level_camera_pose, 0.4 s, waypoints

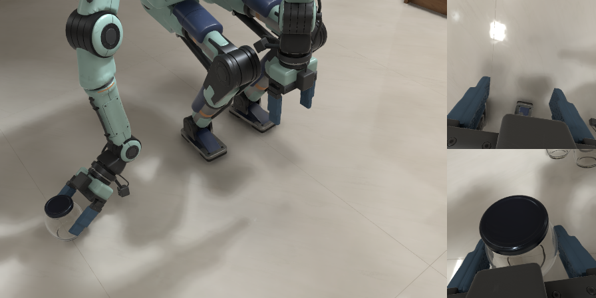R -414 838 700, -63 48 -62, -70 0 71, 87. L 126 619 815, 0 100 0, -80 0 -60, 84. Camera 898, -3 67 74, 100 4 0
R396709425437548438430500571087 L531655454500600500420500440084

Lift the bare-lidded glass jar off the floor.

R410688424460547421411500546078 L525652447500600500412500453084
